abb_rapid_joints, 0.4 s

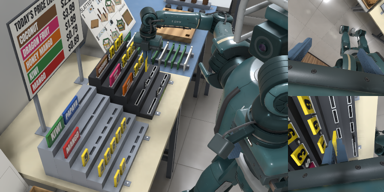R joints 111 116 -103 111 -96 99 -64, 238 -558 168, 0 0 -100, -86 51 0, 7. L joints 13 143 22 95 -30 111 -158, 268 318 543, 0 0 -100, 0 -100 0, 110. Torso joints 423. Base. Camera 516 598 1025, -17 -73 -67, -98 21 1
T_ROB_R: MoveAbsJ [111.0,115.6,-103.0,110.8,-96.0,98.8,-63.5], vmax, fine, tool0;
T_ROB_R: g_MoveTo 6.8;
T_ROB_L: MoveAbsJ [13.2,142.8,21.6,95.0,-29.7,111.1,-158.2], vmax, fine, tool0;
T_ROB_L: g_MoveTo 110.0;
Set_torso [423.0];
Set_base [0.0,0.0,0.0];

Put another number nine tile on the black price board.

T_ROB_R: MoveAbsJ [109.1,121.2,-102.7,100.9,-98.9,95.6,-79.0], vmax, fine, tool0;
T_ROB_R: g_MoveTo 0.0;
T_ROB_L: MoveAbsJ [13.2,142.9,21.7,94.9,-29.7,111.1,-158.3], vmax, fine, tool0;
Set_base [-0.1,0.0,0.0];
